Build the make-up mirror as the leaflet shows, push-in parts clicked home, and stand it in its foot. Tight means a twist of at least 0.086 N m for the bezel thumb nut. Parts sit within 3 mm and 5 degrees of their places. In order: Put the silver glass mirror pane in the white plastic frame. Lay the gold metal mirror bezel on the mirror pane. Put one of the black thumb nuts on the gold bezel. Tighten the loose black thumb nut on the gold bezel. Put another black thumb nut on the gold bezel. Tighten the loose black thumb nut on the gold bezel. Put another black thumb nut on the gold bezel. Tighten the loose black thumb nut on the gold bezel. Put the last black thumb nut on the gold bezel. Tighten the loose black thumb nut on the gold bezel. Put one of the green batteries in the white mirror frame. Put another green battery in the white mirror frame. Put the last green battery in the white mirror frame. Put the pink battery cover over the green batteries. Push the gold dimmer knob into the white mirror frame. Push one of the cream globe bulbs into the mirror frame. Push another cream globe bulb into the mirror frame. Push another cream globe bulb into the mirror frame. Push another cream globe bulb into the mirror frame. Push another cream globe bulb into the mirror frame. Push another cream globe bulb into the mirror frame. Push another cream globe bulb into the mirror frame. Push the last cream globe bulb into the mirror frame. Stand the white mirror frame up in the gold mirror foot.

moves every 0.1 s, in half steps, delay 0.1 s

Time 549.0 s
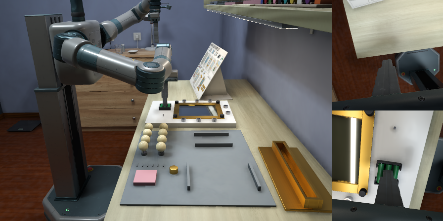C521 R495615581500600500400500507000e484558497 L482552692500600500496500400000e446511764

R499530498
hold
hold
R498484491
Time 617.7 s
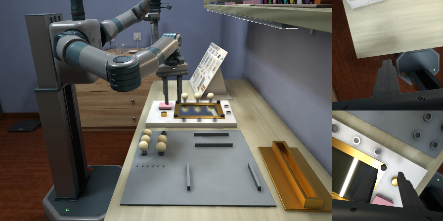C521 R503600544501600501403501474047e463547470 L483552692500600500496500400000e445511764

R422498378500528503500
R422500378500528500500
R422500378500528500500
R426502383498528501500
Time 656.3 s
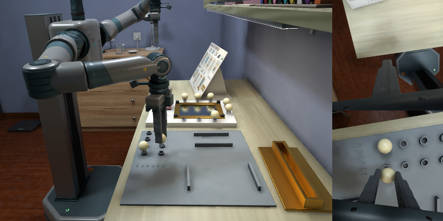C521 R494607476500600501533499594034e413543446 L482552692500600500496500400000e446511764

R540460613498512501500
R546484631500514500500
R548494637500516500500
R548498639502516499500
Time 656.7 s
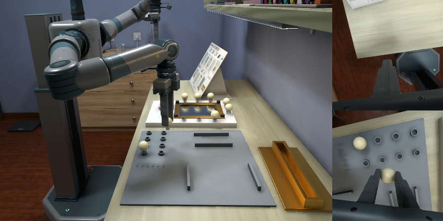C521 R500600494500600500540500592034e426545449 L483552692500600500496500400000e446511764

R546498641502516499500
R546498641502516499500
R548498639500516500500e619508570
R550502638500516500500e614496574
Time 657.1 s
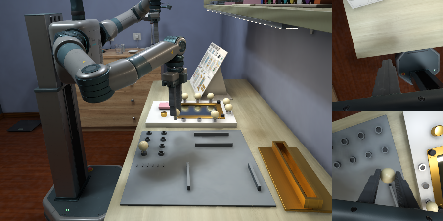C521 R508600516500600500548500588034e445551458 L483552692500600500496500400000e446511764

R546508631500516500500e606494577
R535528602502512499500
R521544567
R510540533
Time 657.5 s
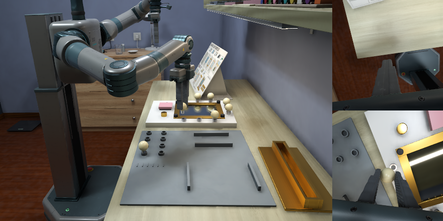C521 R516602536499600500555501583034e463551470 L483552692500600500496500400000e446510764

hold
hold
hold
R497500500
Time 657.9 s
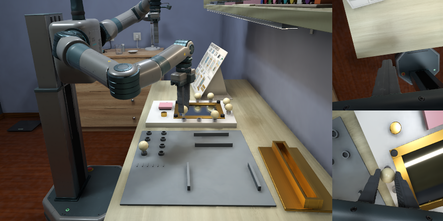C521 R516607539500600500556500583034e465553473 L483552692500600500496500400000e446511764

hold
hold
hold
R496498498
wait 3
R499506498
R500512497
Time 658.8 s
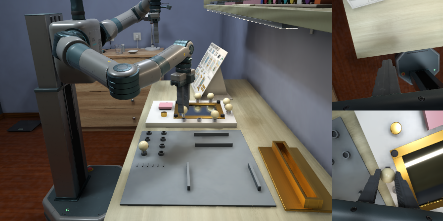C521 R516607539500600500556500583034e464554473 L483552692500600500496500400000e445511764

R500516497
R500516500
R500516500
R500516500
